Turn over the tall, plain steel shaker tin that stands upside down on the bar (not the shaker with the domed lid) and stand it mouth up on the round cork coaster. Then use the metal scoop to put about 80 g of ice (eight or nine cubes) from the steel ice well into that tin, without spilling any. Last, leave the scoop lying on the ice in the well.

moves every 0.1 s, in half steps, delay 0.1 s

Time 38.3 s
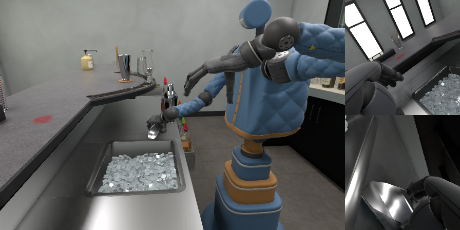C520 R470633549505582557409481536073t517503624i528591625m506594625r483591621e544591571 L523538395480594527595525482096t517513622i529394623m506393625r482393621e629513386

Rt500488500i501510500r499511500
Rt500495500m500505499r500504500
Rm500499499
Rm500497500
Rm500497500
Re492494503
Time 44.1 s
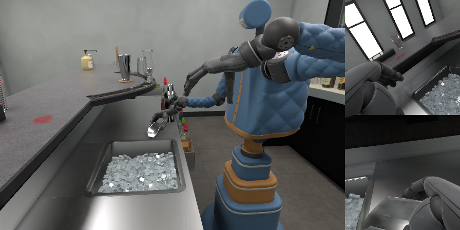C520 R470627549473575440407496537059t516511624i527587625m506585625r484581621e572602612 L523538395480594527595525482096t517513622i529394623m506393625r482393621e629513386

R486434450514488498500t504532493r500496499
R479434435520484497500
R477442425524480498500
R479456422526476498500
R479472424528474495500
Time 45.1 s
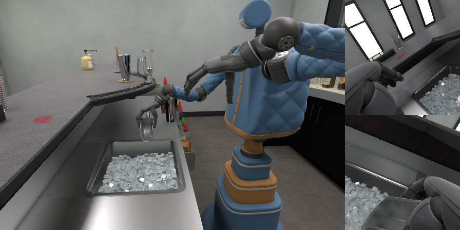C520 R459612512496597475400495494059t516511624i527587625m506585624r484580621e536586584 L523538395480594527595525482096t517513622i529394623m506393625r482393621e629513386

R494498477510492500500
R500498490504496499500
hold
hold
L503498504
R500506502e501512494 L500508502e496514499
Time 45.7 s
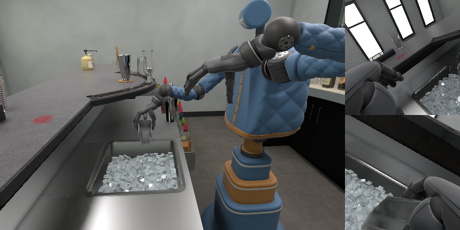C520 R459613509498598480401496490059t516511624i527587625m506585624r484580621e534583581 L523538395480594527595525482096t517513622i529394623m506393625r482393621e629513386

R500524502e508536485 L500522502e493532497
R502540502e515556477 L500538502e494544499
R502548502e516562475 L500548502e496544501
R502546502e511558480 L502544502e496542501
R502538502e505552483 L503538504e496542501
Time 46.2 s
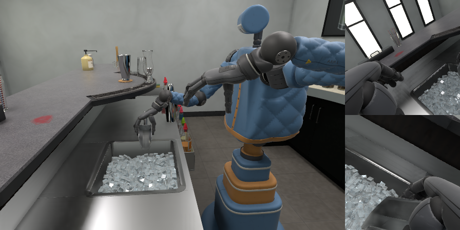C520 R459623509498598480401496490059t516511624i527587625m506584624r484580621e537597576 L522548395480594527595525482096t517513622i529394623m506393625r482393621e629523386

R502534502e505550483 L503536504e496542501
R502534502e505550483 L503536504e496542501
R502534502e507550481 L505534503e496542501
R502526502e505548479 L505526503e496540501
Rt505533493m500489498r500497500e503536479 Le496532501
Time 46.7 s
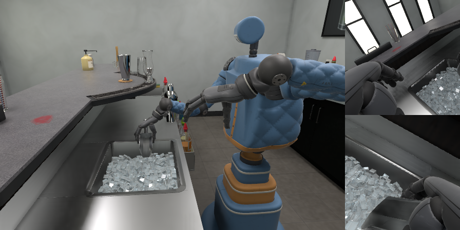C520 R459634509498598479401496490059t516511624i527587625m506584624r484580621e540612572 L522559395480594527595525482096t517513622i529394623m506393625r482393621e629535387

L505498503
hold
hold
hold
R502508498
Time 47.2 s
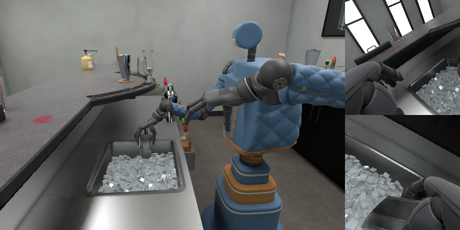C520 R459634509498598479401496490059t518511624i527587625m506584624r485579621e540614571 L523559395480594527595525482096t517513622i529394623m506393625r482393621e629536387

R502516489500498502500e496498501
R505524479e492496503
R506532473e488492502
R505534467e488488498
R504530465t502533493e485486494
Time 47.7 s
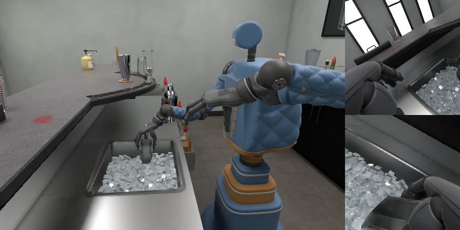C520 R459641503497598480401495489059t518511624i527587625m506584624r485579621e538613571 L523559395480594527595525482096t517513622i529394623m506393625r482393621e629536387

R506526464498500500500e484486490
R506524464e484484488
R506522464498500500500e486482486
R504522465e485480482
R506522464498498498500e485480480
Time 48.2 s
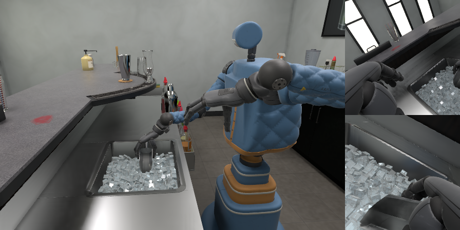C520 R460649492497598478401494490058t517511624i527586625m506584624r484580621e534608568 L523559395480594527595525482096t517513622i529394623m506393625r482393621e629536387

R506520464e486478478
R505522467498500500500e488478474
R504524465e489476469
R508526462t503536492i498477497m500487498r500495499e492476465
R508526462498500498500e495474460
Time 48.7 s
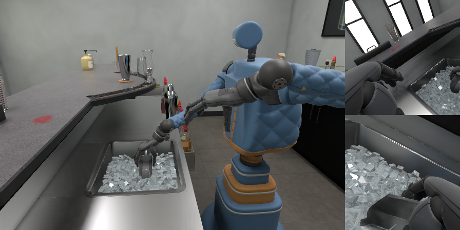C520 R461655482497597477401494489058t517511624i527586625m506584624r484580621e531602561 L523560395480594527595525482096t517513622i529394623m506393625r482393621e629536387

R508524462496500499500e497474458
R508524464496500499500e499474458
R507522468492500499500e502480463
R507516470486498498500e504484473
R508512472479498497500e503490483
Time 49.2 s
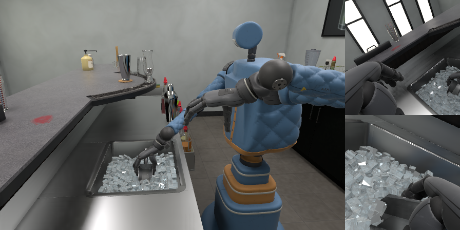C520 R461660474497596471401494490057t516511623i527586625m506584624r485579620e530597553 L523559395480594527595525482096t517513622i529394623m506393625r482393621e629536387

R508510472473498496500e502496489
R507506470469498497500e503498491
R509502470469500497500e504498489
R508494474469500497500t505536492r500496500e503500493 L502496502
R507486479469498497500
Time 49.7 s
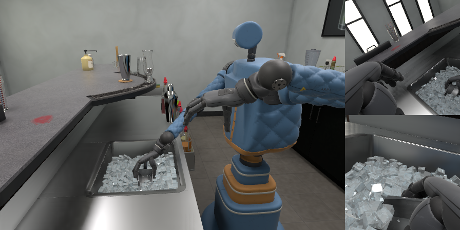C520 R462662466500585447401494492057t513511623i527585625m506584624r485577620e530596552 L523560395480594527595525482096t517513622i529394623m506393625r482393621e629536387

R507476481469498497500e495500509
R507466483469500497500e490500516
R506456485467500495500m500487498r500496500e489502522
R503456493469500495500e492506526
R502454500471500497500e492506526
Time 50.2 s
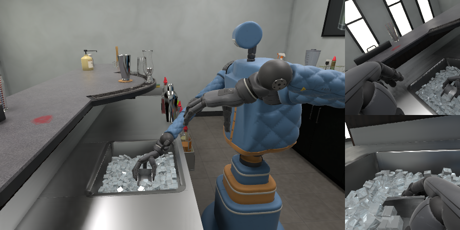C520 R462655461503569428400496492057t512512623i527586625m506584624r485576621e528598558 L523560395480594527595525482096t517513622i529394623m506393625r482393621e629536387

R503452504473500496500e492506528
R501448506473500494500e493506530
R501446508475500496500e493506530
R501444508479500497500e491502530
R501444508483500497500e488494526
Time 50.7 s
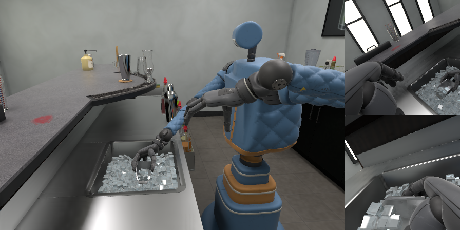C520 R462641461505550413400498493057t513512623i527586625m506584624r485575621e526600568 L523559395480594527595525482096t517513622i529394623m506393625r482393621e629536387

R501442506488498498500e485490523
R503442504490498500500e485488519
R503448504494500499500
R501454504496500501500
R502466502496500501500
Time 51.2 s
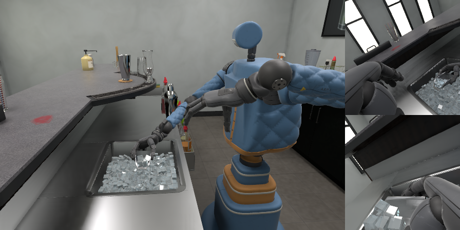C520 R462626462506541409400499493057t513512623i527586625m506584624r485575621e523597574 L523559395480594527595525482096t517513622i529394623m506393625r482393621e629536387

R502478502
R503488504
hold
hold
hold
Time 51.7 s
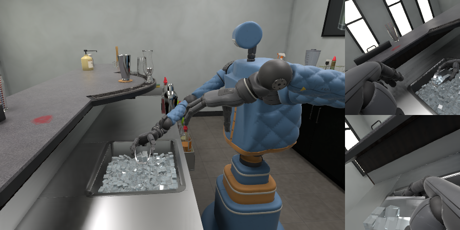C520 R462623462506540408400499493057t513512623i527586625m506584624r485575621e523597574 L523559395480594527595525482096t517513622i529394623m506393625r482393621e629536387

hold
hold
R502492502496500499500
R500488502491498497500
R500484502485498496500
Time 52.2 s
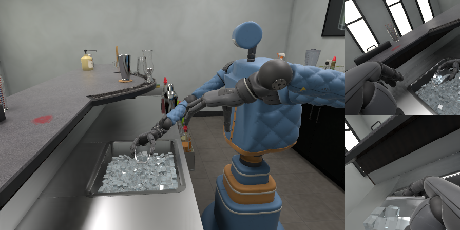C520 R462622462507535407400500492057t513512623i527586625m506584624r485575621e523597574 L523559395480594527595525482096t517513622i529394623m506393625r482393621e629536387

R500480502479498495500
R502476500474498492500
R500472500470498493500
R500472500470498493500
R502474500470498493500
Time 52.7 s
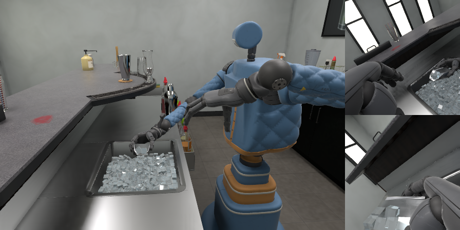C520 R461616461510513401401504490057t513512623i527586625m506584624r485575621e525600573 L523559395480594527595525482096t517513622i529394623m506393625r482393621e629536387

R502474498472496492500
R502478498477496494500
R500482500483498495500
R502488502489500498500
hold
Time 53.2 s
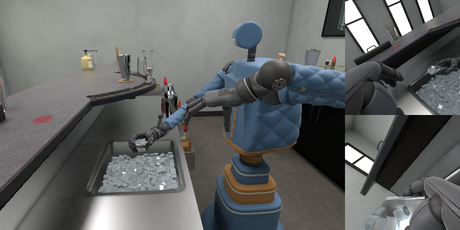C520 R461611461513493401401507487057t513512623i527586625m506584624r485575621e526601570 L523559395480594527595525482096t517513622i529394623m506393625r482393621e629536387

hold
hold
hold
R502496502
hold
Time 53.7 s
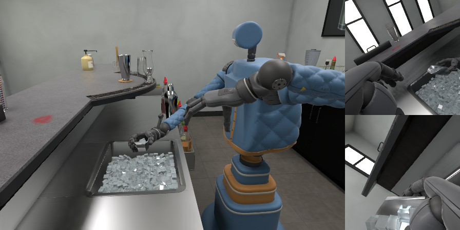C520 R461611461513493401401507487057t513512623i527586625m506584624r485575621e527601570 L523559395480594527595525482096t517513622i529394623m506393625r482393621e629536387

hold
hold
hold
R503500506504500499500
R506504509508498501500
